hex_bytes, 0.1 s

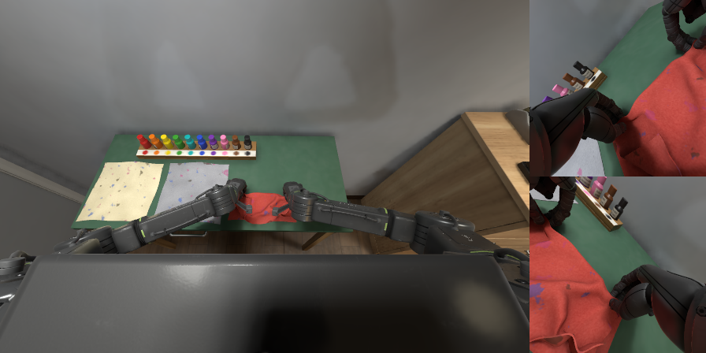R 86 680 271, 0 100 0, -10 0 99, 0, tips 14 37 102, 19 50 105, 5 48 104, -9 36 47, -18 35 43. L -89 680 282, 1 100 0, -21 0 -98, 0, tips 14 -37 102, 20 -48 105, 5 -48 104, -8 -36 47, -18 -35 43. Base. Head 0 62. Camera 1493, 0 88 47, 100 0 0

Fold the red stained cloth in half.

8017F67BE800800800FFF80080080080080080080080080080080080080080080080180D7BF800800800FFF800800800800800800800800800800800800800800800800800800800800
